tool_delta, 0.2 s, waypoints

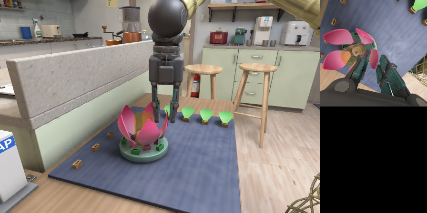R 14 207 481, -1 100 0, 100 1 -1, 27. Base. Camera 331, 0 37 93, 100 -1 0

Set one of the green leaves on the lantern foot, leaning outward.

R510502467500500515500 B500500500
